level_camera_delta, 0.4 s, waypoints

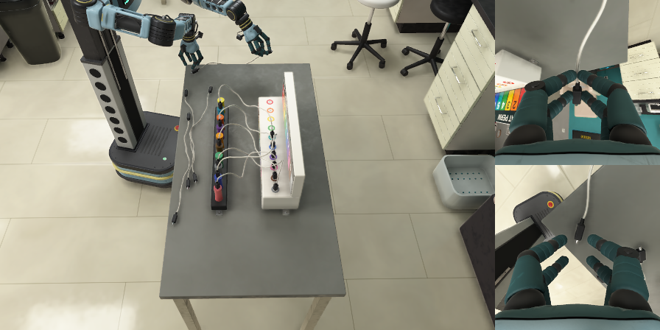R -268 1244 1479, -2 100 -4, 82 0 -57, 27, tips 19 -22 131, 19 22 131, -19 22 131, -19 -22 131. L 78 1164 1461, 58 74 -32, 49 0 87, 0, tips 19 7 129, 19 -9 129, -19 -13 131, -19 12 131. Base. Camera 1306, 0 82 58, 100 0 0

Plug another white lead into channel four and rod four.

R526549521500530500501t500500500i500500500m500500500r500500500 L500500500t500486493i500522488m500528485r500471484 B500500500
